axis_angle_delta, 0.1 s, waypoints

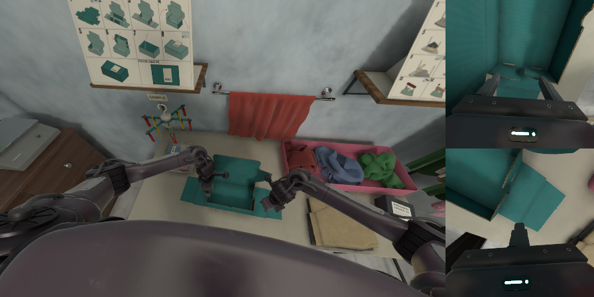R 339 -174 108, 1 1 -100, 56 -83 0, 0. L 395 132 83, 1 0 -100, -100 -7 -1, 85. Base. Head 10 55. Camera 121 11 849, 56 10 -82, 17 -99 0

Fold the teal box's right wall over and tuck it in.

right position: 2.3 -5.4 -2.0; rotation: 0.00 0.01 -1.00 13.0
left position: -0.2 0.1 -1.3; rotation: -0.17 0.95 -0.25 1.8; gripper: 8.5
base: 0.0 0.0 0.0
head: -1.0 0.0
